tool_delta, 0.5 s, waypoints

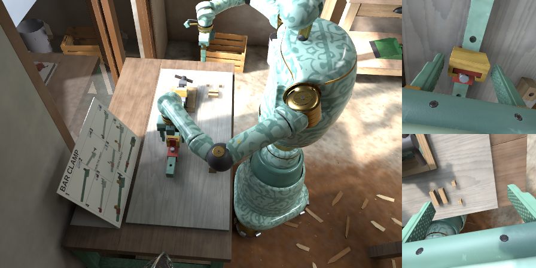R 22 972 1274, 0 100 0, 9 0 100, 110. L -110 1051 802, 0 100 0, 100 0 -8, 71. Base. Camera 1171, 0 79 62, 100 0 0

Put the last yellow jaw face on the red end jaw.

R499500501500501500500 L499561432501500500500 B500501500
